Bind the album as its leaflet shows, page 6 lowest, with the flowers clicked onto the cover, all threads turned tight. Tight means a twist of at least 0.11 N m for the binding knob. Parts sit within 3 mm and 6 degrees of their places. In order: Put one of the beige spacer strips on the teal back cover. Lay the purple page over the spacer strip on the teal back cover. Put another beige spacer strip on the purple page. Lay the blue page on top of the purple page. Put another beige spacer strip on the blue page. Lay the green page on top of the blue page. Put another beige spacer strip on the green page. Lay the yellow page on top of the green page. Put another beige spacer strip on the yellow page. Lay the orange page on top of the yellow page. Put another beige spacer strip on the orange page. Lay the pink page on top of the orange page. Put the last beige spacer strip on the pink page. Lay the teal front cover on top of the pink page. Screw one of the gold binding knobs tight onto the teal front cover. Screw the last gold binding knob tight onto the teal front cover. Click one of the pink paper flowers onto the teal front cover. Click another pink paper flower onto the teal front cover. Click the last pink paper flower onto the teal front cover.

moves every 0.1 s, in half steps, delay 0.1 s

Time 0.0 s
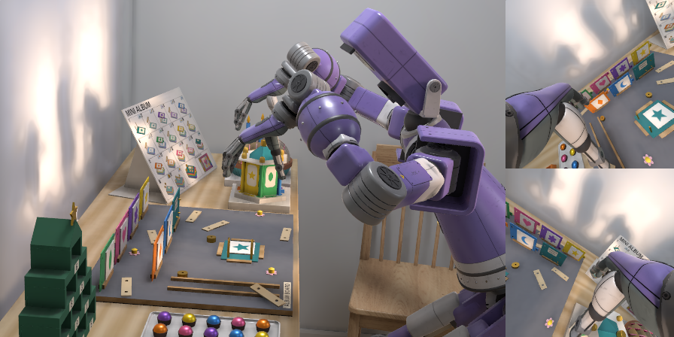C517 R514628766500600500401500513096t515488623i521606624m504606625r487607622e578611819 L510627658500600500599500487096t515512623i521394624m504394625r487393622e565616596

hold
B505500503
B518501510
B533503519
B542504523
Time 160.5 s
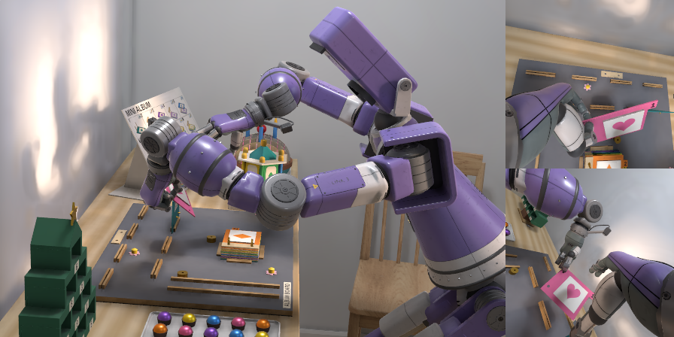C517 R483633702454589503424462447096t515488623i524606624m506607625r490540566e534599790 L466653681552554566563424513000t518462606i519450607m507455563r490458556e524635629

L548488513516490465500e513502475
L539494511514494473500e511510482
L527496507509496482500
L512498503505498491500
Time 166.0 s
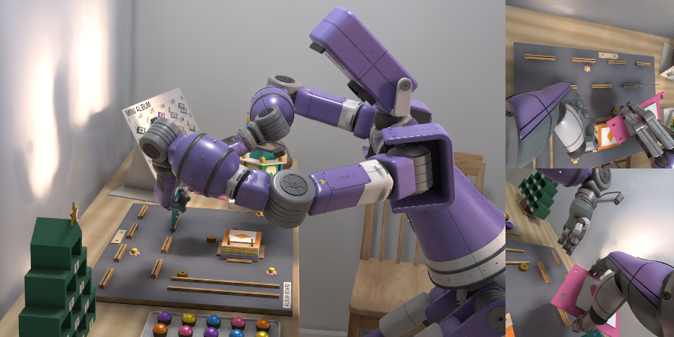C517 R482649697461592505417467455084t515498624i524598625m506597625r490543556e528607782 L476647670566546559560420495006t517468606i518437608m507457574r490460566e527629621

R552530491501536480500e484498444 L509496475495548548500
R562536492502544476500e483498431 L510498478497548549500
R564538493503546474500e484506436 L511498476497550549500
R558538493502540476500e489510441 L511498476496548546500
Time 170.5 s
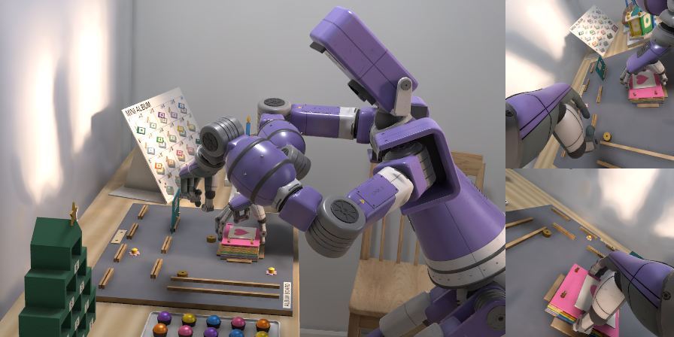C517 R506681695497600496400497507085t515498624i524598625m506598625r490543556e524621769 L481649652501600500554499416008t517470606i518436608m507457574r490460566e548634597

R500504500t500499500i500501500m500501500 L439536556500470500500t499505500
R500502500t500499500i500502500m500502500 L427544569499464502500
R500488500t500498500i500502500m500502500 L419548575499460502500
R499470502t500494500i500505500m500505500r500499502 L414552580499458502500t500500499
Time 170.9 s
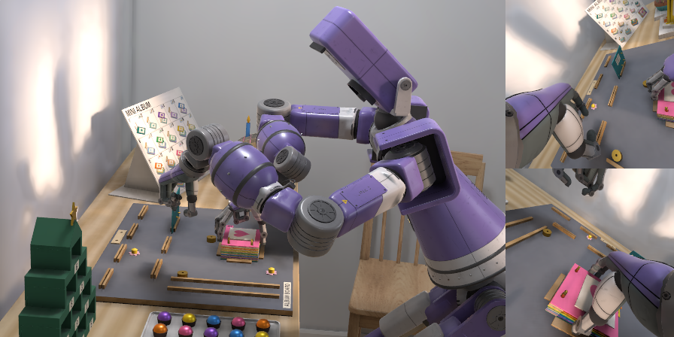C517 R506681695497600496400497507089t515496624i524600624m506600625r490543556e524622769 L467657664501600500572499430017t516476607i517431608m507457574r490460566e540637606

R498448506t500492499i499504500m500506500r500499505e502466507 L413552582499458502500
R498432514500496500500i500504500r500499505e506454522 L413550582499458502500
R494426544500486500500i500502500r500499506 L414550580499456502500
R490430576502478499500r500499505 L416550581499458504500
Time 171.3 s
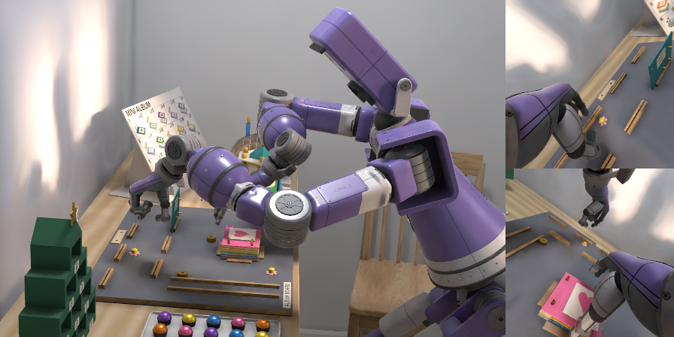C517 R505669697497600496400497505096t515488623i524606624m507606625r490542561e524615772 L449668681502600500590498456017t517476606i517430608m507457574r490460566e527641624

R487442600502472499500r500499504 L421550578499460502500
R487456608502468499500e569484627 L427542569499464502500
R489466601505468497500e574492616 L439538556499470504500
R489470592504472499500e575496597 L451538545499474504500
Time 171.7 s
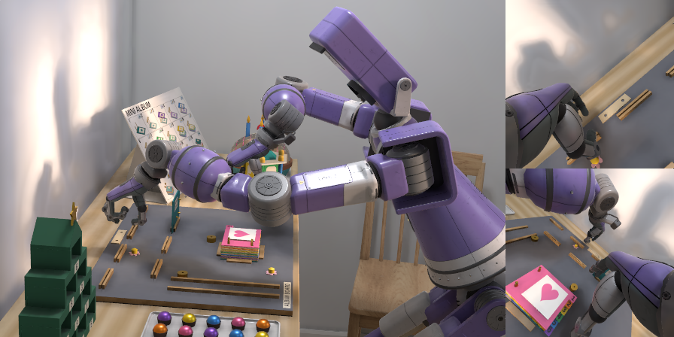C517 R503658718498600498401498483096t515487623i524606624m507606625r490540566e535610796 L432678697502600500598498482017t517476606i517430608m507457574r490460566e519639650

R491476580502476499500 L470540527499484502500
R492478566502480499500 L487536511499494502500
R493484550502484499500 L496524501499498502500
R494488538502488499500
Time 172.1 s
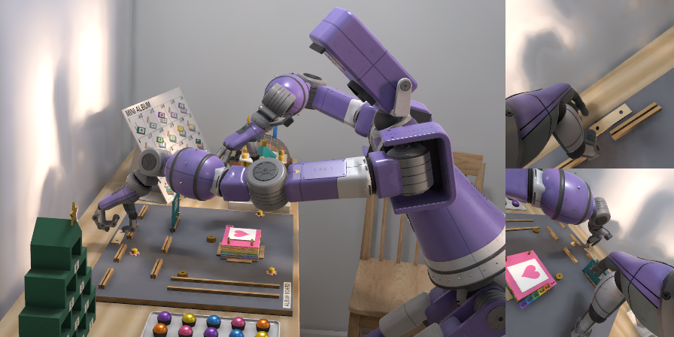C517 R501652735499600500406499467096t515487623i524606624m507606625r490540566e550610813 L427686702501600500600499492017t517476606i517430608m507457574r490460566e518637666

R498494522
R500498508
hold
R498500499500500500500
hold
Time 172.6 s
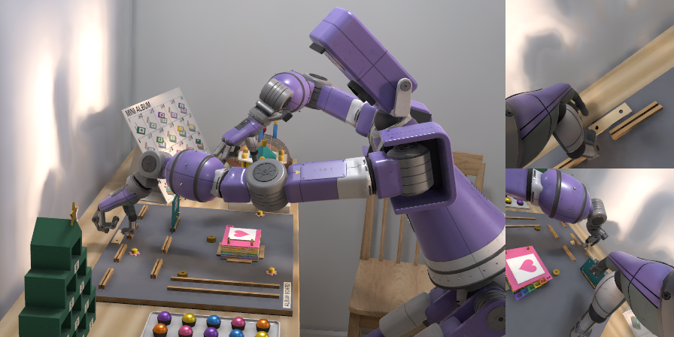C517 R501651739500600500407500463096t515487623i524606624m507606625r490540566e554610817 L427686702500600500600500492017t517476606i517430608m507457574r490460566e518637667

R500500500 L500502500
L502510501500496500500
L504520501500494500500
L504524501
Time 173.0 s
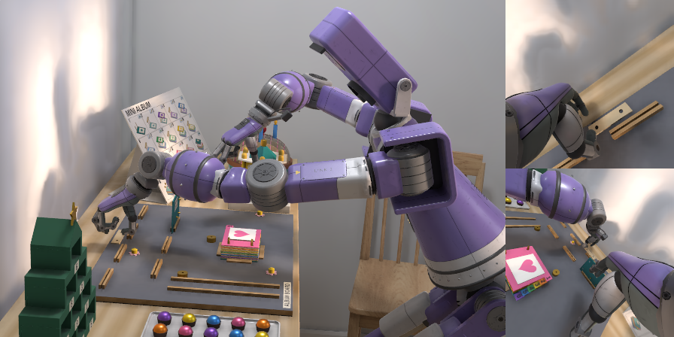C517 R500651739500600500407500463096t515487623i524606624m507606625r490540566e554611817 L427687702500600500600500493017t517476606i517430608m507457574r490460566e518638667

L502522501
L500518500
L500514500
L500508500
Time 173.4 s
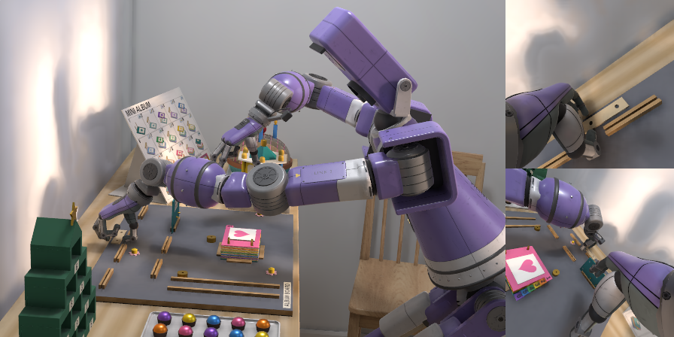C517 R500651739500600500407500463096t515487623i524606624m507606625r490540566e554611817 L427692702500600500600500495017t517476606i517430608m507457574r490460566e519640667

hold
Lt501501501
hold
Lt501498501i500503500
Lt501496501i501505500
Li500501499
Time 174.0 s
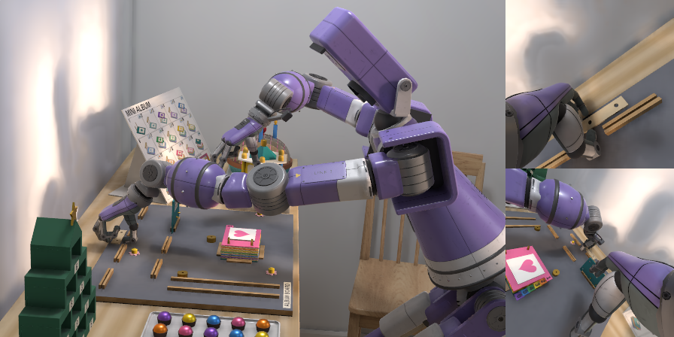C517 R500651739500600500407500463096t515487623i524606624m507606625r490540566e554611817 L427692702500600500600500494016t517476606i517431608m507457574r490460566e519640668

Lt501496500i500500499
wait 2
Lt500501500i500502499
Lt500498499i501506498m500500498r500500499
Lt501494498i502509497m500500497r500500497
Lt501493498i502510496m500500497
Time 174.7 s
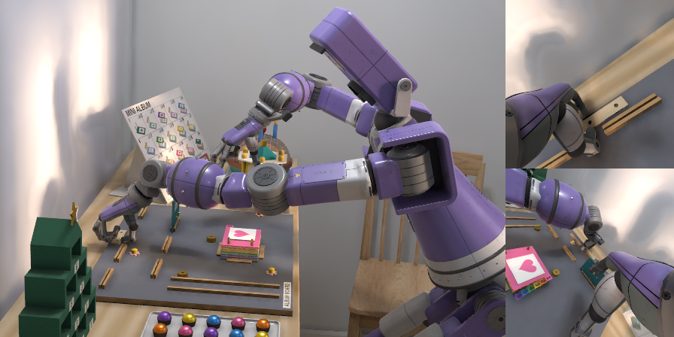C517 R500651739500600500407500463096t515487623i524606624m507606625r490540566e554611817 L427692702500600500600500494013t517472606i517431608m507457574r490460565e519640668

L502500501t501494498m500500497r500500497
L504486501i501509497m500500497r500500497
L506466502502502501500m500500497
L515442498502510501500t500496499i501510496m500500497r500500497
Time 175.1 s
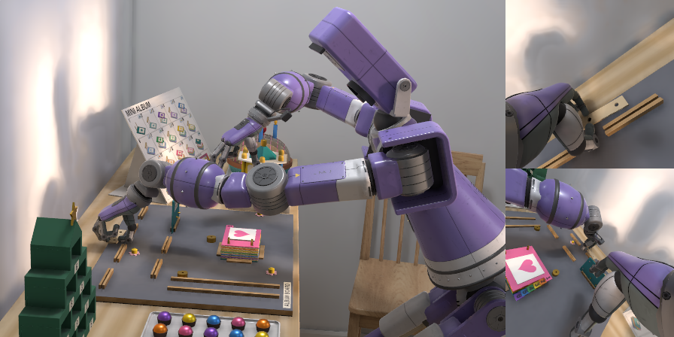C517 R500651739500600500407500463096t515487623i524606624m507606625r490540566e554611817 L427692702501600499600499494007t518467604i518433607m507457570r490460561e519640668

L529434491500520500500t500492497m500500497e497496429
L556442486501536498500t500491496i501508497m500500497r500499497
L580458480501550496500t500490496m500500497
L594472476503560497500
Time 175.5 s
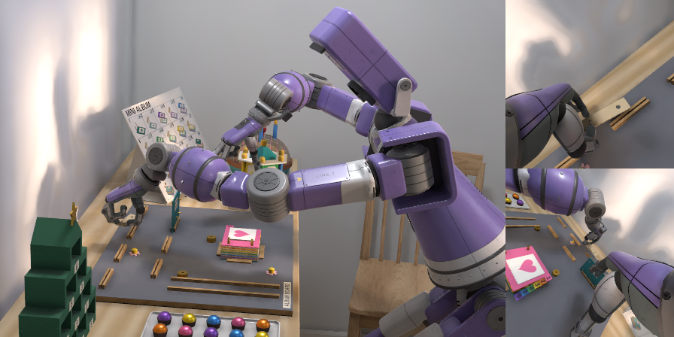C517 R500651739500600500407500463096t515487623i524606624m507606625r490540566e554610817 L434679701500600500598500480007t518469606i518436607m507457566r490460558e519640653

L596482476503564497500i501509497m500499498r500499499
L598488477501566496500
L598490477501566496500e533508426
L598488477503566497500m500499499r500499499
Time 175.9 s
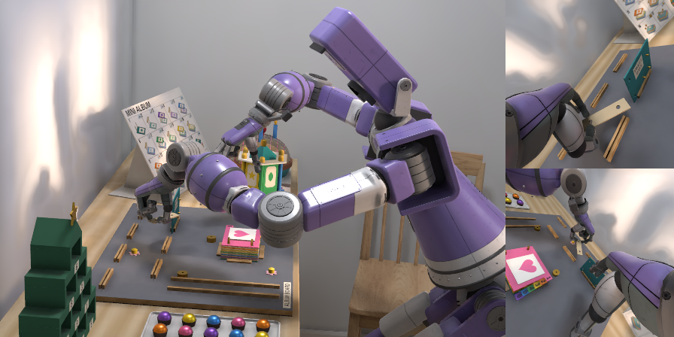C517 R500651739500600500407500463096t515487623i524606624m507606625r490540566e554610817 L454675696501600500579499438007t518468606i517435608m507456563r490458557e525646632

L598488477504564495500
L598488477502564494500
L593490478501562496500
L584490479503556497500
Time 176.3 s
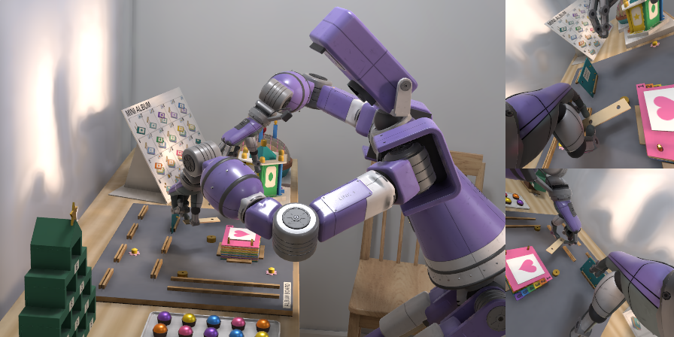C517 R500651739500600500407500463096t515487623i524606624m507606625r490540566e554610817 L476672691503600500541499409008t518468606i517435608m507455562r490457556e532647619

L576492481501552496500
L564498484501544496500
L555504490501536496500
L533518492501524496500
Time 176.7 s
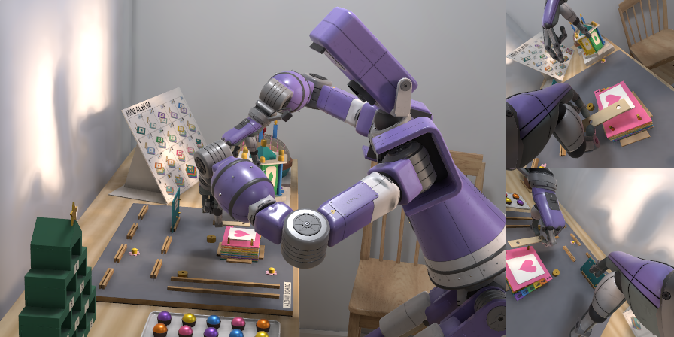C517 R500651739500600500407500463096t515487623i524606624m507606625r490540566e554610817 L492671687504600500505499400008t518468606i517435608m507455562r490457556e536648614

L516528496501512498500
L504524499
hold
hold
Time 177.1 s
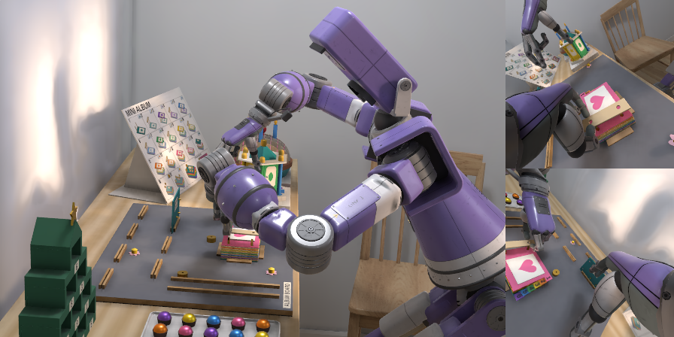C517 R500651739500600500407500463096t515487623i524606624m507606625r490540566e554610817 L497675686505600499494500400008t518468606i517435608m507455562r490457556e538650613

hold
L497508497496492501500
L495514496493486502500e505494491
L497516497494488500500
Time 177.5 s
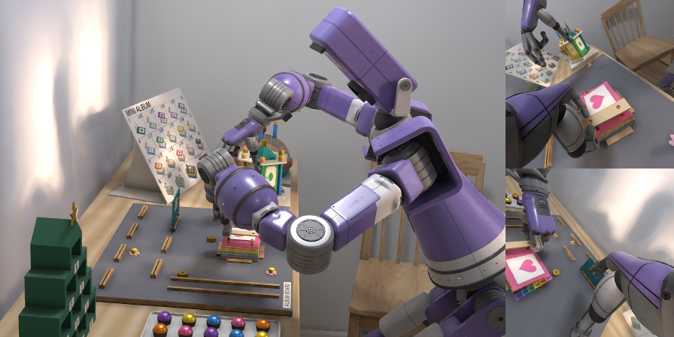C517 R500651739500600500407500463096t515487623i524606624m507606625r490540566e554610817 L497676685505600498496499400008t518468606i517435608m507455562r490457556e539650613

L501514498498496499500
L500514500
L500512500
L500512500
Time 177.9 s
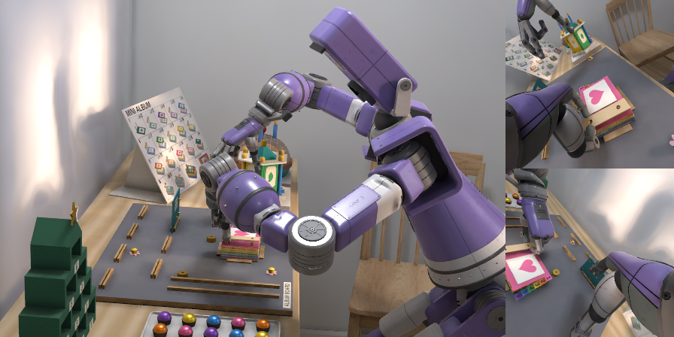C517 R500651739500600500407500463096t515487623i524606624m507606625r490540566e554610817 L496679685505600496501496400008t518468606i517435608m507455562r490457556e539650612

L500514500
hold
hold
L500500500
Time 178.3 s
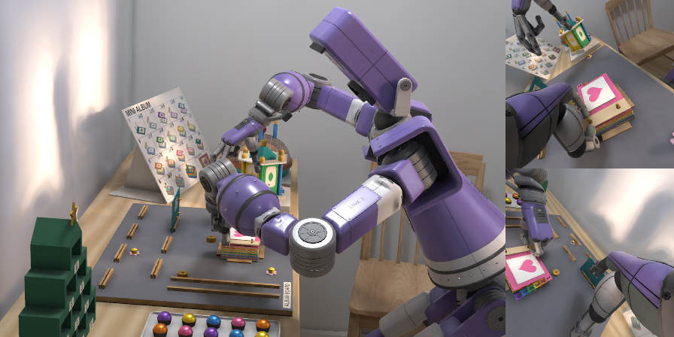C517 R500651739500600500407500463096t515487623i524606624m507606625r490540566e554610817 L496681685505600496501496400008t518468606i517435608m507455562r490457556e540651612

hold
Lt500493496i501507497
L500502500t500498499i500502499
Lt500501500i500499500
L500504500t500502500
L500502500t500503500i500497500
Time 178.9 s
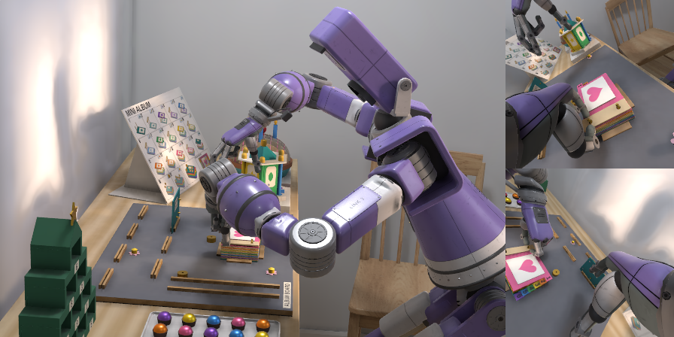C517 R500651739500600500407500463096t515487623i524606624m507606625r490540566e554610817 L496682685505600496501496400008t518469606i517435608m507455562r490457556e540651612

L500490500t500503500i500496500
L498474501500498500500t500503500i499495500
L489460509502488499500t499503500m500501503r500501503
L480456521504474495500i500499500m500502507r500502506
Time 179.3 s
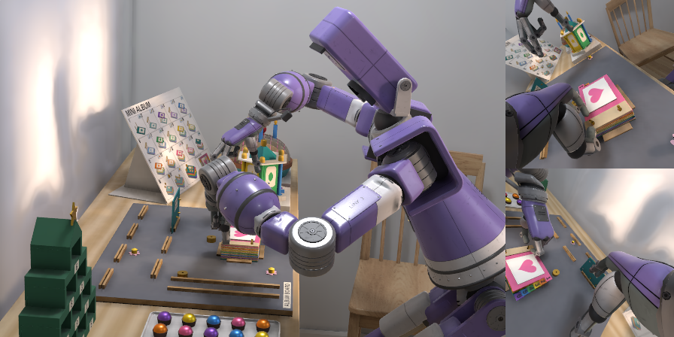C517 R500651739500600500407500463096t515487623i524606624m507606625r490540566e554610817 L496679685505600497501497400013t518472606i517432608m507455562r490457556e539650612

L466466534506458491500i500501500m500502508r500502508
L455478544511444491500t500501500m500501507
L450482547511438489500m500499505r500500504
L451482549511438489500
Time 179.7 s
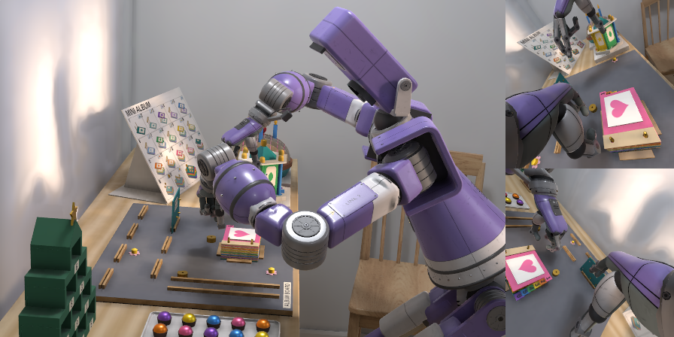C517 R500651739500600500407500463096t515487623i524606624m507606625r490540566e554610817 L489672692511599504530500405014t517474606i517431608m507457571r490460563e536649615

L449482550511436489500r500500502
L450484548511436489500
L451484549511434489500
L453484549513434491500m500500501
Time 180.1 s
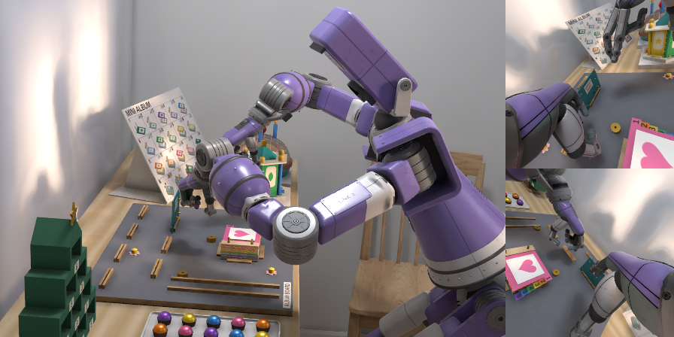C517 R500651739500600500407500463096t515487623i524606624m507606625r490540566e554610817 L479668703515597518570502429015t517474606i517431608m507456574r490459566e531649623

L453484549511436491500e475492545
L453486549511438489500
L457486544511444491500
L463488538508450492500
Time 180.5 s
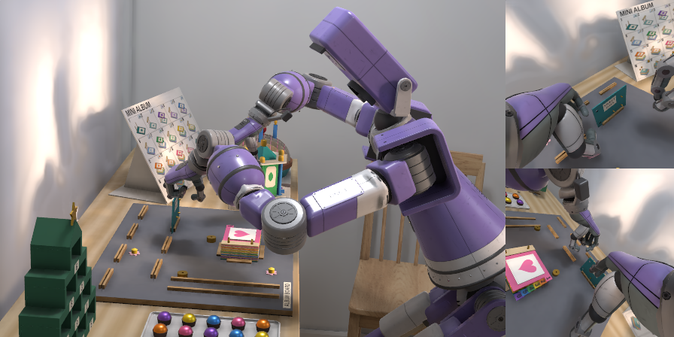C517 R500651739500600500407500463096t515487623i524606624m507606625r490540566e554610817 L468664714511594533595499470015t517474606i517431608m507456574r490459566e526648633

L468490533508456494500
L475498531506462493500
L485516519503476497500
L492528508502488499500
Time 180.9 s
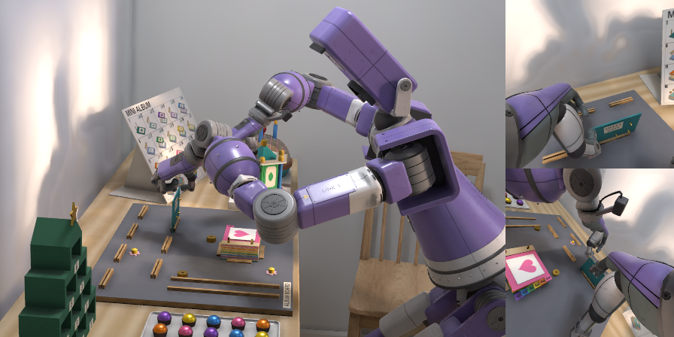C517 R500651739500600500407500463096t515487623i524606624m507606625r490540566e554610817 L461662722505591541600494502015t517474606i517431608m507456574r490459566e522647644

L498522501
hold
L500502500
hold
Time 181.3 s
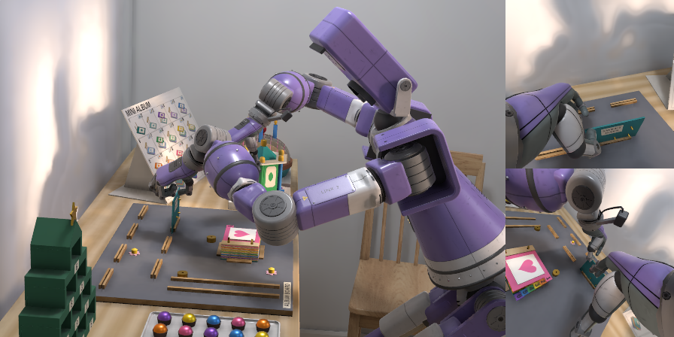C517 R500651739500600500407500463096t515487623i524606624m507606625r490540566e554610817 L460666723503591542600493507015t517474606i517431608m507456574r490460566e523649646

L500502500t500498500i500503500
L502510499t501495500i501505500
L504520499499500502500i501505500
L502526501t500497500
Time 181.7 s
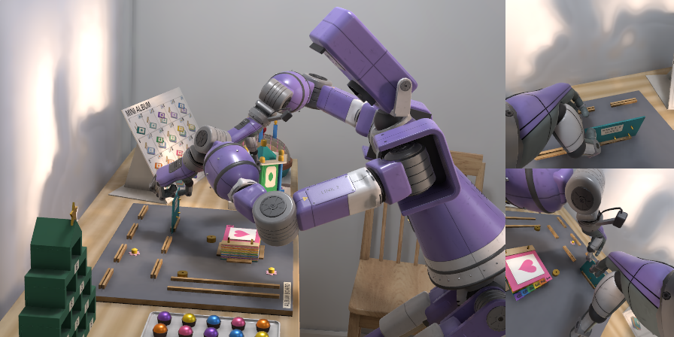C517 R500651739500600500407500463096t515487623i524606624m507606625r490540566e554610817 L460667723503591542600494507012t517473606i517434608m507456574r490459566e523650645

L500526500
L500522500t500502500i500501500
L500516500t500499499i500505498m500500498r500500499
L500508500t500499500i500501500m499500500r500501500
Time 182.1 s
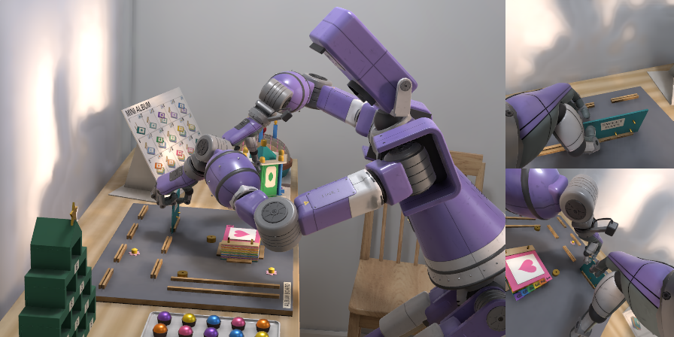C517 R500651739500600500407500463096t515487623i524606624m507606625r490540566e554610817 L460673723502591542600494507008t518470606i518437608m507456574r490459566e524652645

Lt500497499i500503499m500500499r500500499
Lt500500501i500498501m500500501r500500501
L500500500
Lt500498501i500502501
Lt500495500i500505500
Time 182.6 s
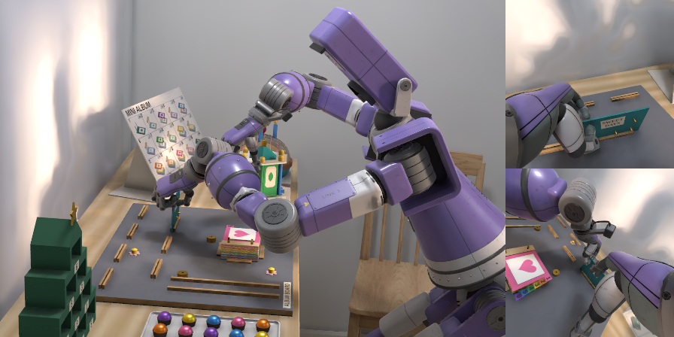C517 R500651739500600500407500463096t515487623i524606624m507606625r490540566e554610817 L460674723502591542600494507006t518469606i518438608m506456574r490460566e524653645

hold
Lt500496500i501505500
Li501505500
Li501505500
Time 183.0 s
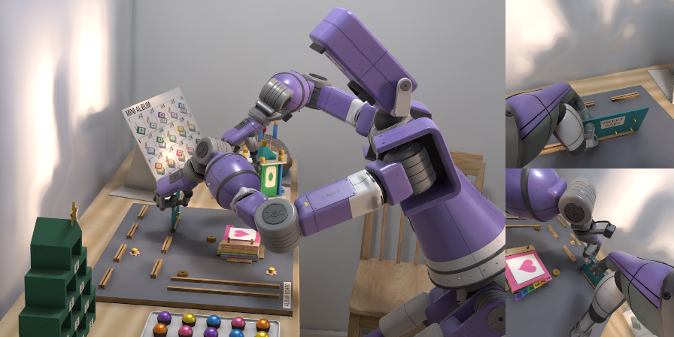C517 R500651739500600500407500463096t515487623i524606624m507606625r490540566e554610817 L460674723502591542600494507000t518463607i519444608m506456574r490460567e524653645

Lt500498500i500504500
Lt500499498i500503498r500500499
Lt501492494i502508494m500500498r500500497
Lt502486490i503514490m500500497
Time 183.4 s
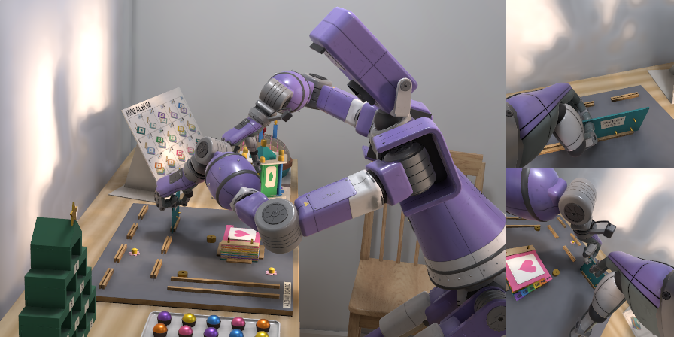C517 R500651739500600500407500463096t515487623i524606624m507606625r490540566e554610817 L460674723502591542600494507000t517463606i519448608m507456574r490460566e524653645

L500498500t502484490i502515489m500500497r500500497
L500488500t502483490i500516489m500500497r500500497
L501474498501500498500m500500497r500500497
L504456493502498492500m500500497r500500497e488472497
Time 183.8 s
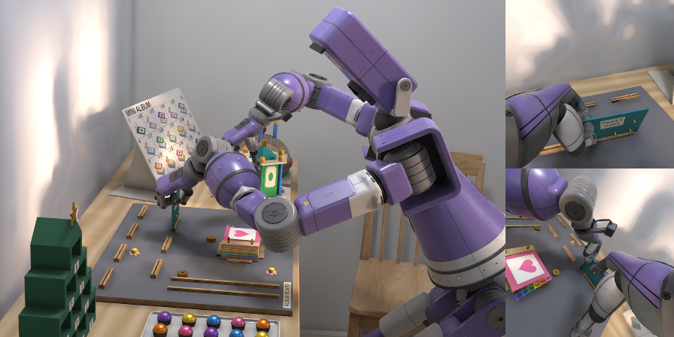C517 R500651739500600500407500463096t515487623i524606624m507606625r490540566e554610817 L460672723502591542600494507000t517461606i520449608m507456570r490460562e524653645

R499498496 L509446482507496483500i503516488m500500497r500500497
R490488475502496509500 L515450459515490469500
R479476449503492519500 L521466439521486454500m500500497r500499497
R469464425505490528500e452476454 L524474426523484444500
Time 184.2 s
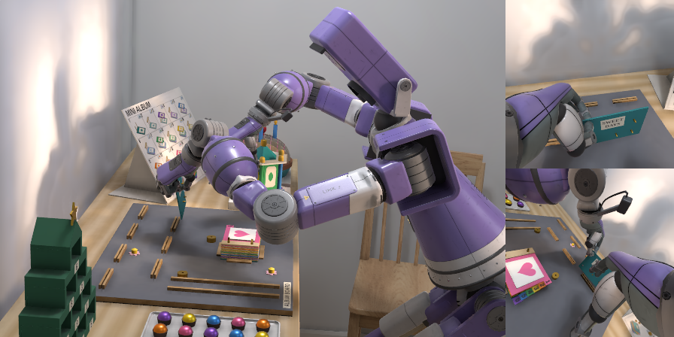C517 R499649735495600501408496461096t515487623i524606624m507606625r490540566e552610816 L463662717515586549597477511000t517461606i519449608m507456567r490460559e523647643

R462456411505488535500e445470437 L529478425526484441500m500500497
R461454408505488536500e446476433 L531478425526482441500m500499498r500499499
R465458414503488534500e454480434 L530480427526484443500
R470464426503490528500 L526480435523486446500e509494467
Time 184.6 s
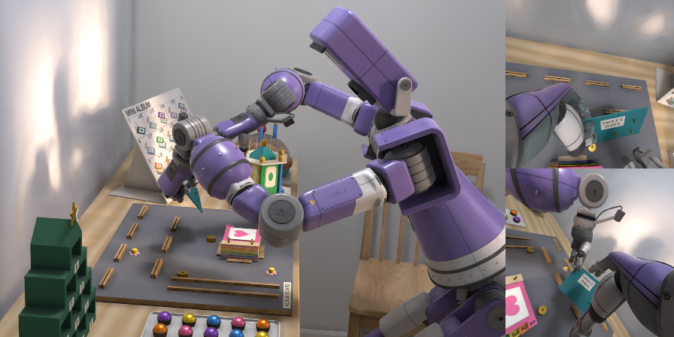C517 R490640717471596503415476453096t515487623i524606624m507606625r490540566e541605803 L470656702539562568576437514000t517461606i519449608m507455563r490458556e525646635

R474470437503490526500 L525484440522486450500e511486459
R478476452503494519500 L522484448517488459500e514482456
R483482462502496515500 L521488454516490465500e513486460
R493490479500496508500 L516490465512492472500e510488470
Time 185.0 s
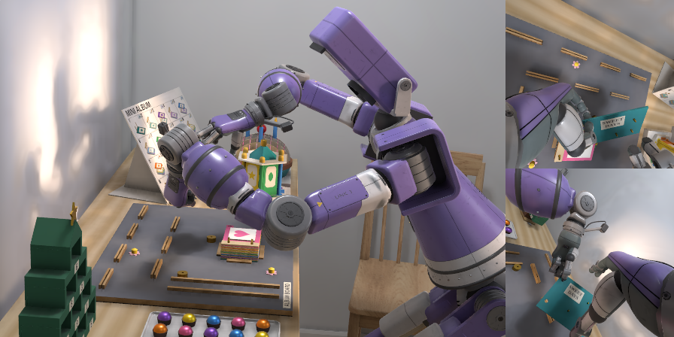C517 R484634704456589503423464447096t515487623i524606624m507606625r490540566e534601792 L476651690549535580549413509000t517461606i519449608m507455563r490458556e527644627

R497498495499498504500 L512494472510494478500e509490475
R499500502 L508496486506496487500e504492486
hold
L500500500
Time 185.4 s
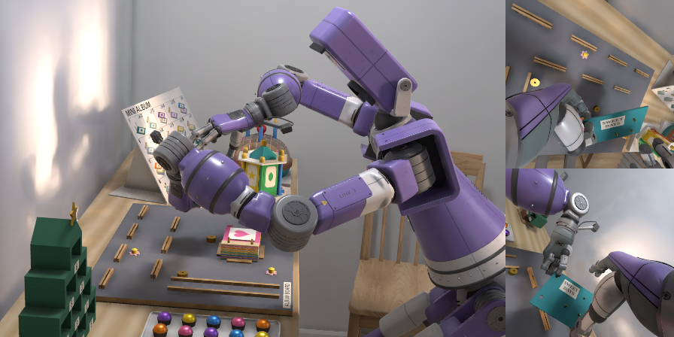C517 R483633702453588503425461447096t515487623i524606624m507606625r490540566e533601790 L478649686549524584536407505000t517461606i519449608m507455563r490458556e529642621

hold
R499504498
R495522486501502496500
R493544473502502492500
R487554472500502492500
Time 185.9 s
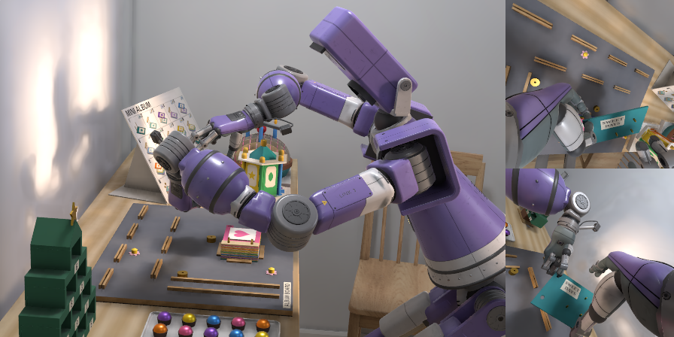C517 R483635701454589503424462447096t515487623i524606624m507606625r490540566e532602789 L478649686550524584536407505000t517461606i519449608m507455563r490458556e529642621

R484552481499502496500
R486542492501502498500
R488530497
R494518498
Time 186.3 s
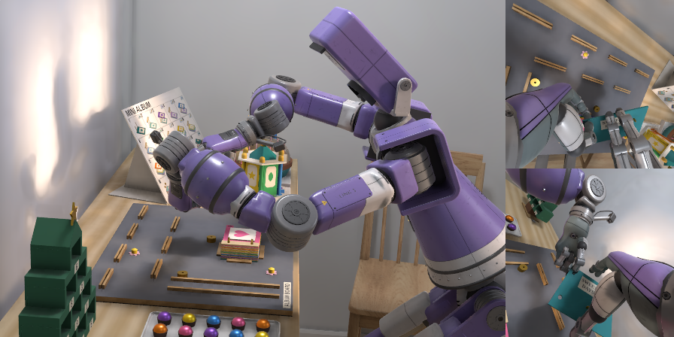C517 R480646697458591504422466448096t515487623i524606624m507606625r490540566e529608784 L478649686550524584536407505000t517461606i519449608m507455563r490458556e529642621

hold
R499500502
hold
Rt500508502i500497501m500496501
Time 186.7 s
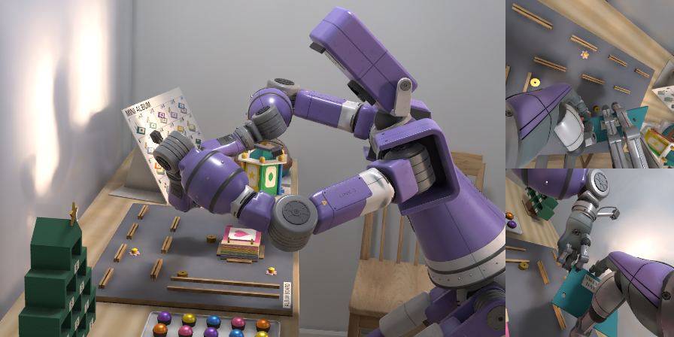C517 R479648697458591504422466448096t515487623i524606624m507606625r490540566e528610783 L478649686550524584536407505000t517461606i519449608m507455563r490458556e529642621

Rt500510501i500495501m500494500
Rt500509501i500495501
Rt500505500m500495500 Lt504484490i504516487m500500499r500499500
Rt500500501i500504499m500494500
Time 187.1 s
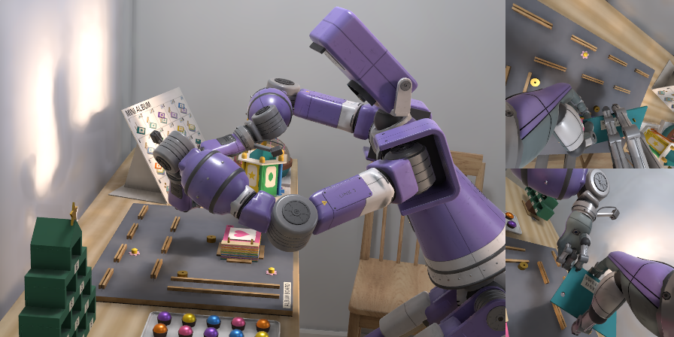C517 R479648697458591504422466448090t515496624i524600626m506601625r490540566e528610783 L478649686550524584536407505000t517461606i519449608m507455563r490458556e529642621

hold
Rt500502500m500500501
Rt500508500i500499500m500499500
Rt500512501i500496501m500496500r500500497
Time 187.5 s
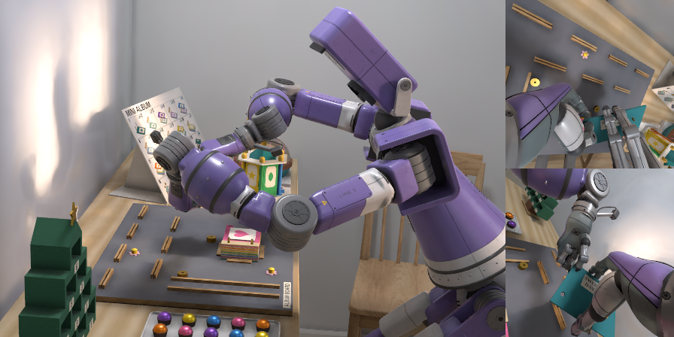C517 R479648697458591504422466448091t515495625i524603625m506598625r490540566e528610783 L478649686550524584536407505000t517461606i519449608m507455562r490457556e529642621

Rt500511501i500496501m500493500
Rt500511501i500496501m500491500r500500497
Rr500500497
Rt501510501
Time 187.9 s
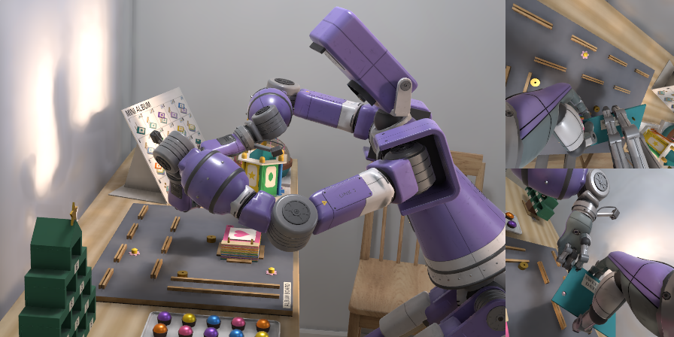C517 R479648697458591504422466448086t515498624i524600626m507598625r490541562e529610783 L478649685549524584536407505000t517461606i519449608m507455562r490457556e529642621

Rr500500497
Rr500501497
Lt503488493i503513490
Lt501496498i501505497
Rr500501498 Lt500501500i500499500
Lt500501500
Lt500502500i500498500
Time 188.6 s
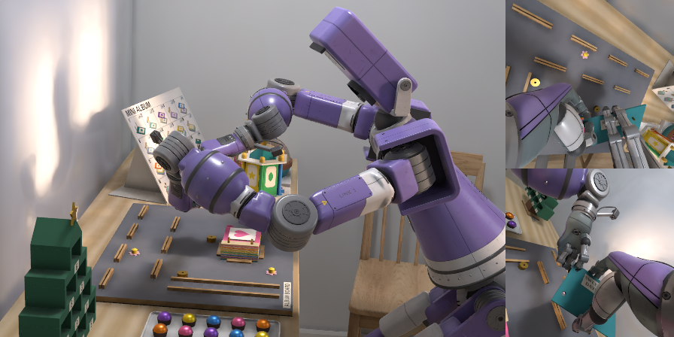C517 R479648697458591504422466448086t515498624i524600626m507598625r490542557e529610783 L478649686550524584536407505000t518462606i519448608m507455562r490457556e529642621

Lt500502500i500498500
Lt500506500i499493500m500501502r500501501
Lt500507500i499491500m500501506r500501505
Lt500504501i499493500m500500507r500501505
Lt500500501m500500506r500501505
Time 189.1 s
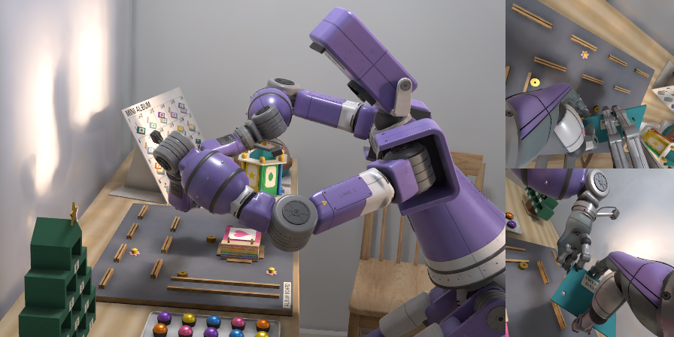C517 R479648697458591504422466448086t516498624i524600626m507598625r490542556e529610783 L478649686550524584536407505004t517468606i518441608m507456565r490458558e529642621

L499500498m500500506r500501505
L495498482r500501504
L491494464500502500500r500501503
Rt499511501i500498501r500501499 L487490449499510510500e500470484
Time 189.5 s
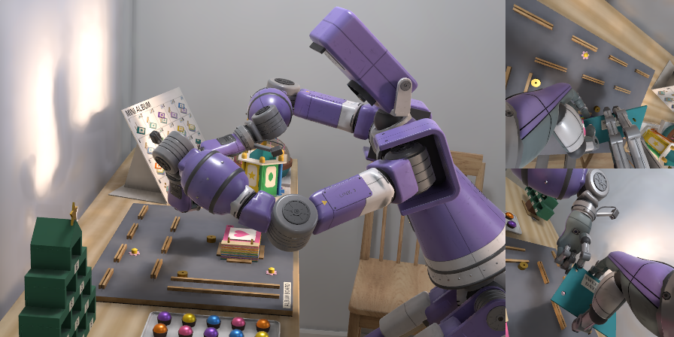C517 R479648697458591504422466448086t516498624i524600626m507598625r490542556e529610783 L478649684549524584536407505006t517468607i518438608m507456573r490459564e529642621

R502500499 L487490441497520520500m500500501e501462482
R511506499501508496500e497492489 L491492448495532532500
R522512496500518492500e492490475 L499494466493542542500
R537520493502526486500 L504496478492544545500
